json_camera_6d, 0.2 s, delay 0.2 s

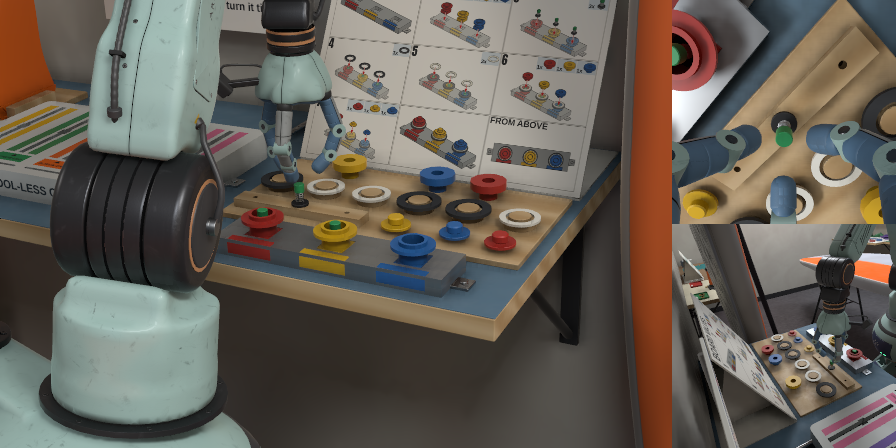R -48 -75 1421, 4 91 41, 27 -40 88, 34, tips 0 -25 146, 22 13 147, -22 12 146. Camera 1431, -4 -91 -41
{"arm": {"position": [-0.048, -0.075, 1.421], "rotation": [-0.962, -0.077, 0.261, 0.270, -0.401, 0.876], "gripper": 0.034, "thumb": [0.000, -0.025, 0.146], "index": [0.022, 0.013, 0.147], "middle": [-0.022, 0.012, 0.146]}}

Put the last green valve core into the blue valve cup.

{"arm": {"position": [-0.048, -0.067, 1.425], "rotation": [-0.962, -0.076, 0.261, 0.269, -0.402, 0.875], "gripper": 0.027, "thumb": [0.000, -0.021, 0.146], "index": [0.018, 0.011, 0.147], "middle": [-0.018, 0.010, 0.146]}}
